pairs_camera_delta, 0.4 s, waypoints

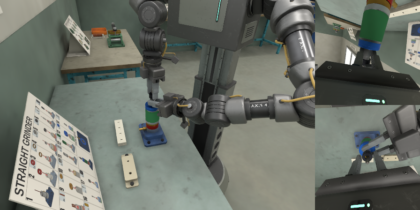R -19 -46 775, -1 83 55, 44 50 -75, 37. L -17 -14 794, -70 -17 70, -70 39 -60, 22. Base. Camera 607, 2 -83 -55

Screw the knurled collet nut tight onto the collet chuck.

R: position x=+0 y=+0 z=+1 rotation rx=+0.1 ry=-4.1 rz=-2.7 grip=-17 | L: position x=+0 y=+0 z=+0 rotation rx=+0.0 ry=+0.1 rz=+0.0 grip=-22 | base forward=+0 left=+0 turn_left=+0.0
